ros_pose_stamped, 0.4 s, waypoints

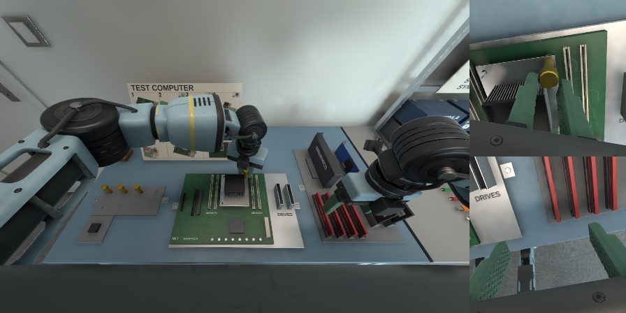R 326 -270 158, 0 0 -100, 1 -100 0, 84. L 486 -36 75, 0 0 -100, -37 -93 0, 22. Base. Head 0 50. Camera 180 1 526, 64 0 -77, 0 -100 0
right_pose: {position: {x: 0.3261, y: -0.2702, z: 0.1583}, orientation: {x: 1.000, y: 0.006, z: 0.001, w: 0.002}}
right_gripper: {position: 0.0838}
left_pose: {position: {x: 0.4859, y: -0.0360, z: 0.0748}, orientation: {x: 0.982, y: -0.188, z: 0.000, w: 0.002}}
left_gripper: {position: 0.0215}
base: {forward: 0.0000, left: 0.0000, turn_left: 0.000}
head: {pan: 0.000, tilt: 0.874}

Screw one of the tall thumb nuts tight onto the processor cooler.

right_pose: {position: {x: 0.3264, y: -0.2710, z: 0.1578}, orientation: {x: 1.000, y: 0.006, z: 0.001, w: 0.002}}
left_pose: {position: {x: 0.5052, y: -0.0418, z: 0.0746}, orientation: {x: 0.982, y: -0.191, z: 0.000, w: 0.004}}
left_gripper: {position: 0.0205}
head: {pan: 0.002, tilt: 0.874}
